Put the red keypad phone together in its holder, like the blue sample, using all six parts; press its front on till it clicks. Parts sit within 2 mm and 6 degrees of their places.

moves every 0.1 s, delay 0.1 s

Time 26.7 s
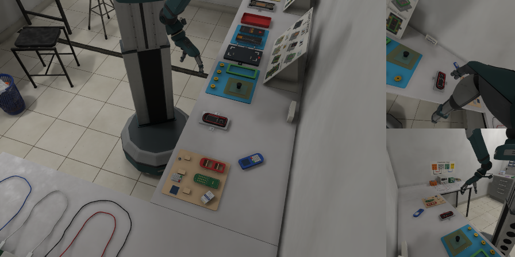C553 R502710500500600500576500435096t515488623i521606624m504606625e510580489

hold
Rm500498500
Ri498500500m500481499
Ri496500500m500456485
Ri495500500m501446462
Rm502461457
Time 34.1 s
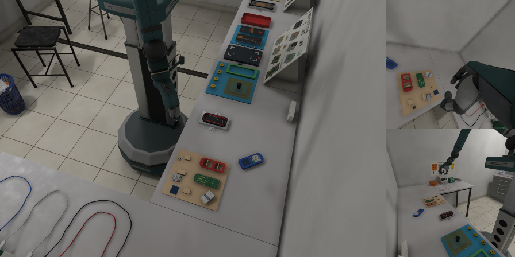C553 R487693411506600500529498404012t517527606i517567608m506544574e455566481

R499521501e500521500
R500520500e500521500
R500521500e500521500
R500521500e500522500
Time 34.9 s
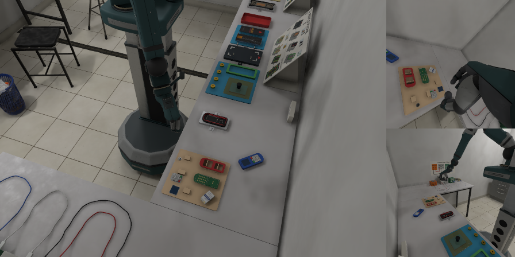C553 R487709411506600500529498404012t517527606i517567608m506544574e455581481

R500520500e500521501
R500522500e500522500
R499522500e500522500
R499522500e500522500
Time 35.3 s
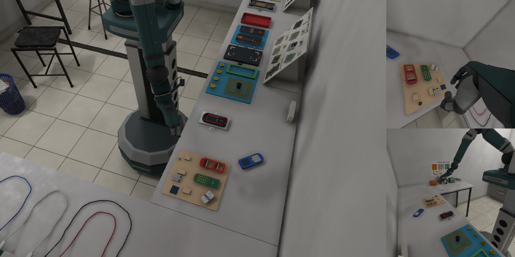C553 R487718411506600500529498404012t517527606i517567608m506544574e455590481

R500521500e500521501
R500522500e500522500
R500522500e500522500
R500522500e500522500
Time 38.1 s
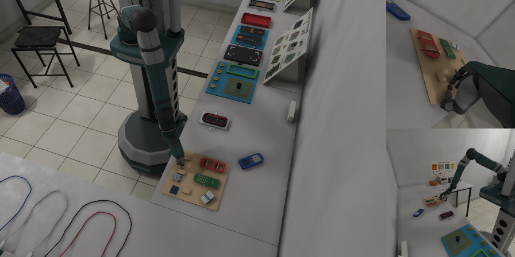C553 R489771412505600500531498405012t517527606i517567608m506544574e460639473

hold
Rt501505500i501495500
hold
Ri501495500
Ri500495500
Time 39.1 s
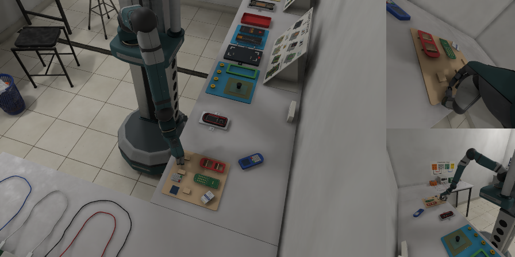C553 R489771412506600500531498405004t518532606i518559608m506544574e460640473

R500495500t500503499i500497499m500500497
R500489500m500500497
R499484500m500500497
R500478500m500500497
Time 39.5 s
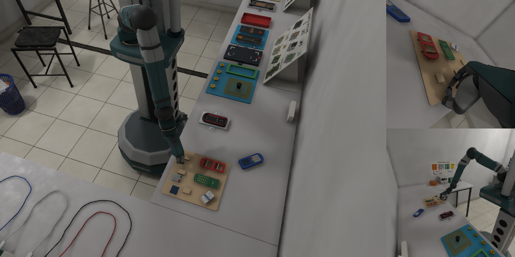C553 R489768412505600500531499405003t518533606i518559608m506544570e459638474

R502472502
R509470509500498500500t500501499i501497498
R519473520500495500500
R529482531500492500500
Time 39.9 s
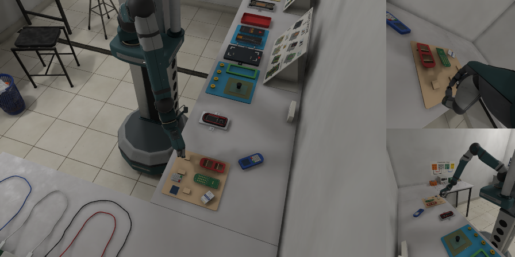C553 R492757414506600500533498406003t518533606i518559608m506544568e458630479

R534490537500490500500
R537496540500489500500
R538498540500489500500
R539498541501489500500
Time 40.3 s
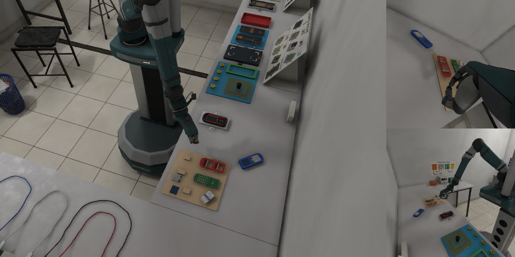C553 R505753429506600500546498411003t518533606i519559608m506544568e463624487

R539498541501488500500
R539498541500488500500t500502499
R539497541500488500500i500496498
R538497541500488500500m500500499
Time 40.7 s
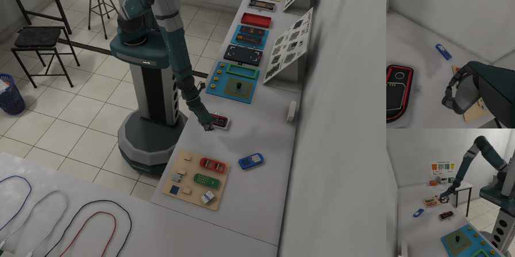C553 R520752445505600501560498420003t518533606i519559608m506544568e471622494

R538498541500489500500
R534498537500490500500
R528498530501492500500
R519499521500494500500
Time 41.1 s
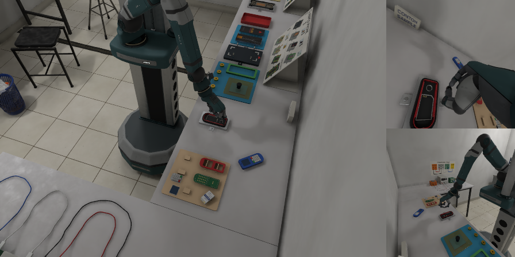C553 R533751460504600502572498430003t518533607i518559608m506544567e477621502

R510499511
Rt500501499i501497499
hold
Rm500500501
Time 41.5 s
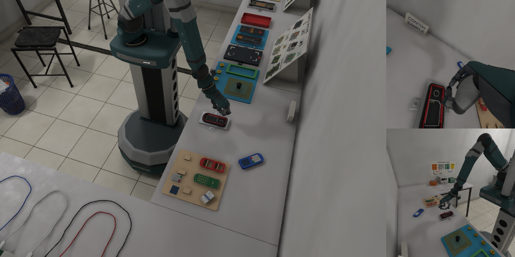C553 R537751464504600502574498433003t518533607i518559608m506544567e479621504

hold
R500503500
R503515499500500499500
R506527498
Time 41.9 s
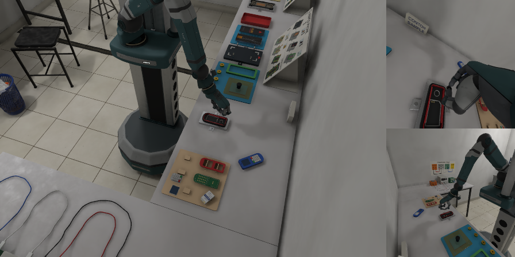C553 R537753464505600502574498433003t518533607i519559608m506544568e481622504

R506531499
R504526499
R501519500
R500514500
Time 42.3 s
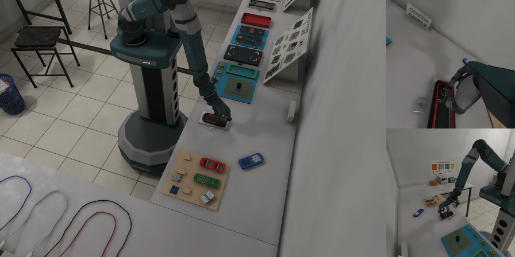C553 R539763463505600502574498433003t518533607i519559608m506544568e485630500

hold
R500502500
hold
hold
R499501500499499500500
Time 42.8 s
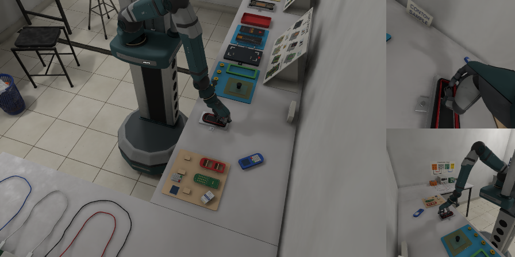C553 R539766464505600502574498433003t518533607i519559608m506544568e487632499

R499502499
R499503499
R500502500
R500501500
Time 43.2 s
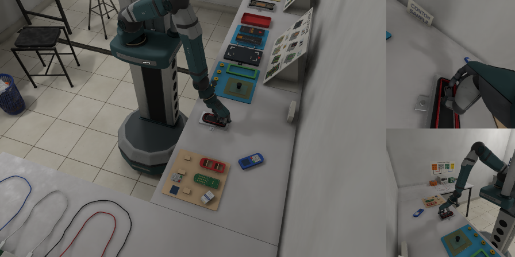C553 R539767463505600501575497434003t518533607i519559608m506544568e487633499

hold
hold
Ri500498499
Rt501500500i500499500
Rt500498500i500502500
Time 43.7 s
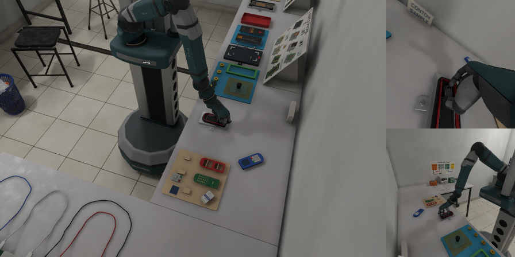C553 R539767463505600501575497434003t518533607i519559608m506544568e487633499

Rt500496502i500504500
Rt500498500i500505500m500500501
Ri499503500m500500502
Ri499502500m500500502
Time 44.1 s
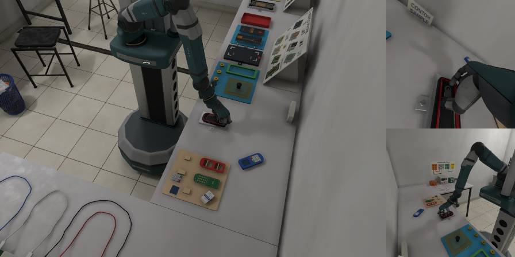C553 R539767463505600501575497434008t518530607i518563608m506544569e487633499

Rt499500500
hold
Ri500502500
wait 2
R500487500t499490500i498512500m500500502
R500473497i498514500m500500503
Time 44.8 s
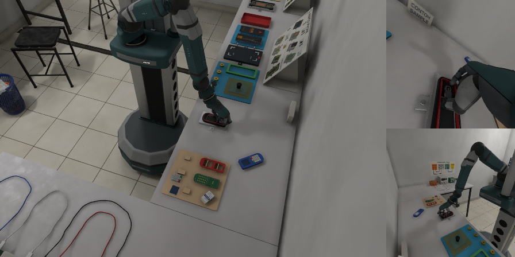C553 R539767463505600501575497434009t517529607i518564608m506544570e487633499

R497466486499502500500i499509500m500500503
R493468472497503500500i500501500
R491479458496504500500i500497500m500500501
R489491449495505500500m500500501
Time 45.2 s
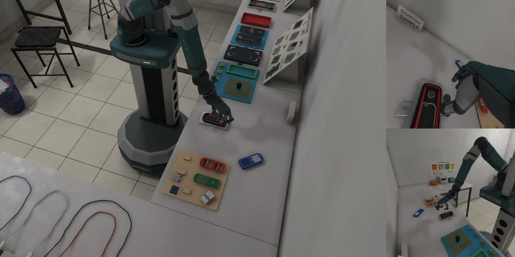C553 R538754456506600498573495432024t517520607i516575608m506543573e481625500

R488498445495505500500
R487499444494505500500
R487498444494504500500
R487498444494504501500
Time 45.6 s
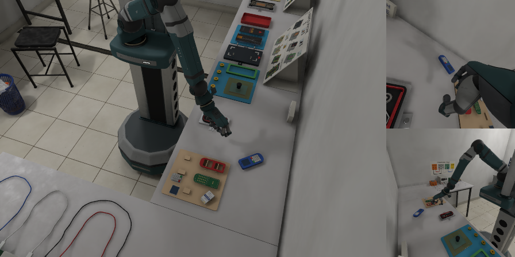C553 R533753433505599491568490427023t517520607i516573608m506543574e477628493

R487498444494504501500
R487499444494503501500
R487499445494503501500
R487499445494503501500
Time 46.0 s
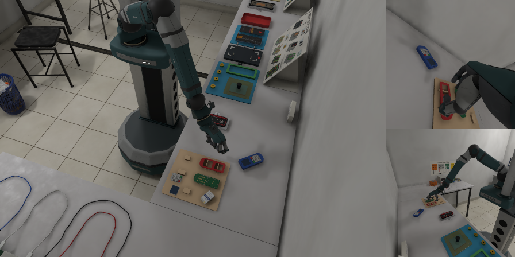C553 R529752411503599484565486425023t517520607i516573608m506543574e474635485

R487498445494502501500
R487498445494502502500
R487498446494502502500
R488499448494502502500
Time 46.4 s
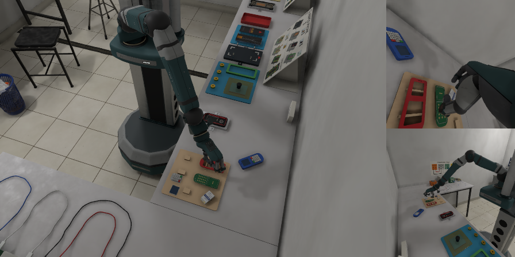C553 R524751388500597476563482424023t517520607i516573608m506543574e471644477

R490499456495501501500
R493499466496501501500
R496499482
R498500493
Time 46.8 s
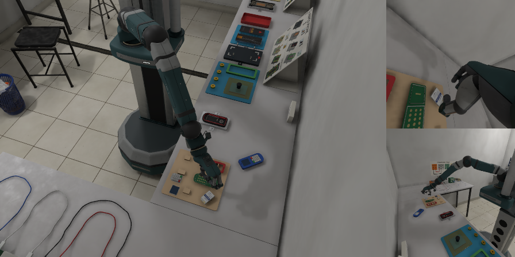C553 R521751371498596471562479424023t517520607i516573608m506543574e469654471

hold
hold
R496514493500501501500
R493527486501501501500
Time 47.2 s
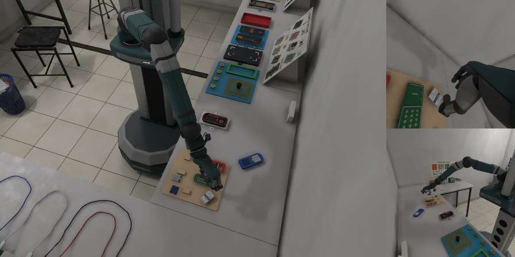C553 R521751370498595470562478424023t517520607i516573608m506543574e469656470

R493534485501501501500
R496529489500501501500
R497522494
R498517497
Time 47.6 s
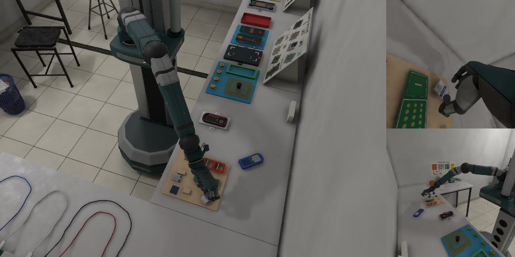C553 R518764365495596472561480423023t517520607i516573608m506543574e468669467

R499513499500500500500
R500510500
R500504500
hold
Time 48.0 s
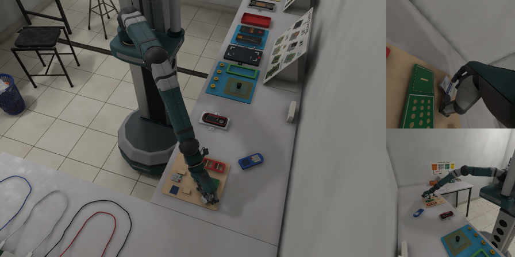C553 R518769364495596472561480423023t517520607i516573608m506543574e468675466

hold
hold
R500500500t500504499i500495500
hold
Rt501504500i501495500
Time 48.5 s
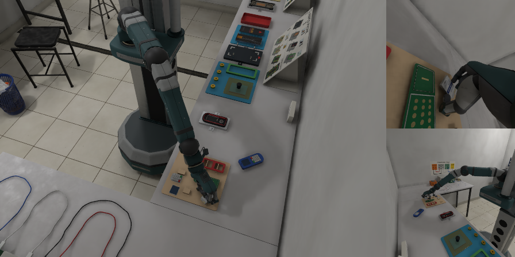C553 R518769364495596472561480423020t517522607i517570608m506543574e468675466

Rt501503500i501495500
Rt500499499i500499499
Rt499501499i500498499m500500497
R500500500
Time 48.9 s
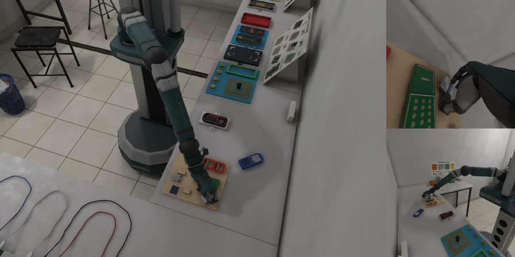C553 R518769364495596472561480423018t517523606i517568608m506543574e468675466

R500496500t500503499i500497499m500500497
R500491500m500500497
R500485500t500502499m500500497
R500480501t500501500m500500497
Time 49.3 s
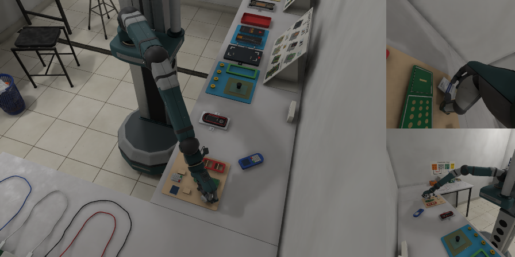C553 R518767365495596472561480423017t517524606i517568608m506544570e468674466

R500474505
R501471511500499501500
R503475527500497502500
R504484543500495502500
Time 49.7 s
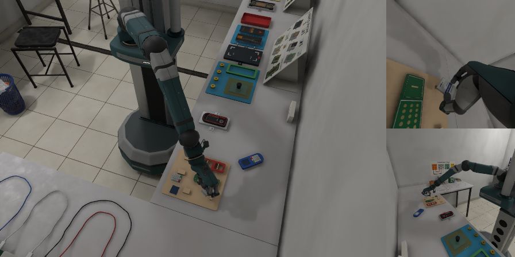C553 R519755370495596471563481425017t517524607i517568608m506544567e468659469

R505492552501494503500
R505497555501493503500
R506499556501493503500
R506499556501493503500t500502499
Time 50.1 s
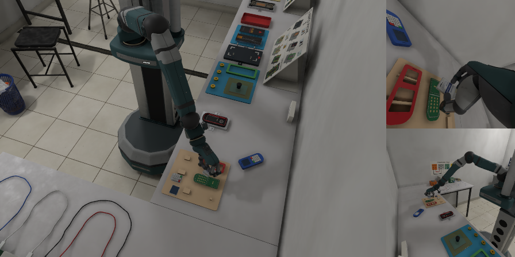C553 R520753391494595471570483431017t517524607i517568608m506544567e470643476

R506499556501492503500
R506500556500492503500m500501499
R507500556500492502500
R507500557501491503500
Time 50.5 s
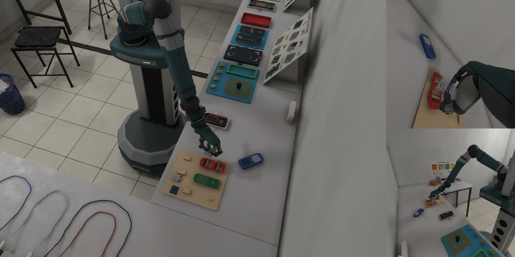C553 R522753411494595470577485438017t517524607i517568608m506544567e472635483

R506500557501491503500
R506500556501490503500
R507500556500490502500
R507499557500489502500
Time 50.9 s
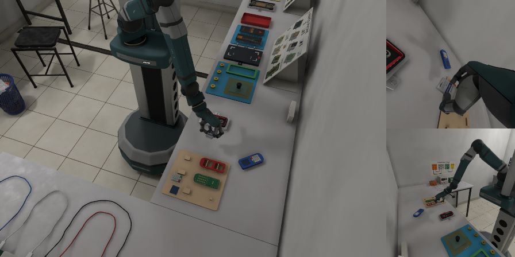C553 R524752434495595469585488449017t517524607i517568608m506545567e474627491

R507499557500489503500
R507499556500488503500
R507500557500488503500
R507500557500488502500
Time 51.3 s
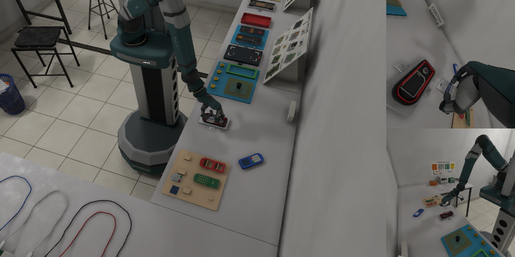C553 R526752456497594467593491463017t517524607i517568608m506545567e477622500

R507499557500487502500
R506499557500486502500
R506499557500486502500
R507500558500485502500
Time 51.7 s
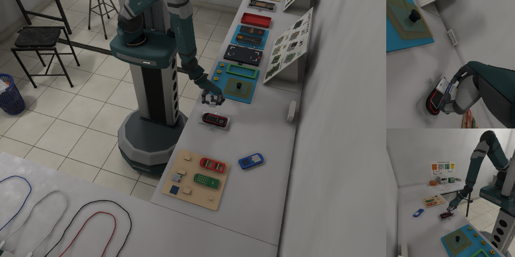C553 R528752479500594466598493481017t517524607i517568608m506545567e480618510

R507500558499484502500
R507499558499484502500
R506499557499484502500
R506499554499484502500t499502498
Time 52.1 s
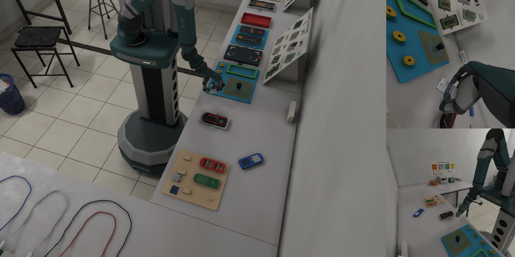C553 R530751501505594465600496503017t517524607i517568608m506545567e483616520

R505500547500486502500
R505500537500489501500
R503500522
Rt499501499i501497499
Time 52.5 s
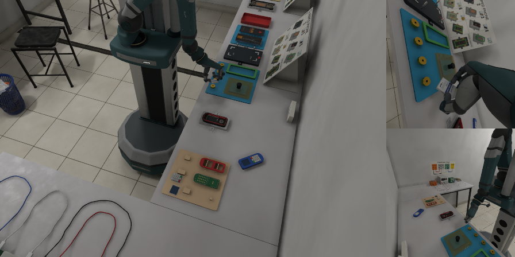C553 R532751518509593465598498521017t517524606i517568608m506545567e484614530

hold
Rm500499501
Ri500497499
R500500501
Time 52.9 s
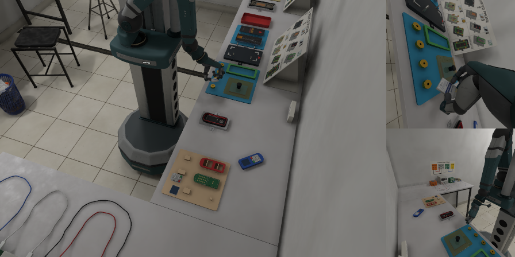C553 R532751519509593465598498521017t516524606i518568608m506544567e484614531

R500500501500499500500
hold
hold
hold
B502500500
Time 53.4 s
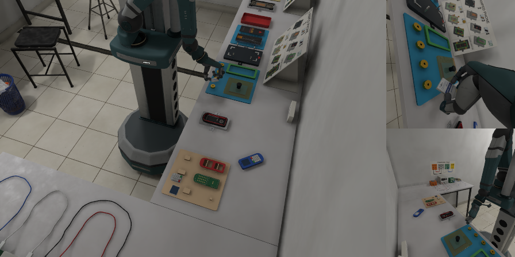C553 R532751519509593465598498522017t516524606i517569608m506544567e485614531

B509500500
B520500500
B532500498
B542500495
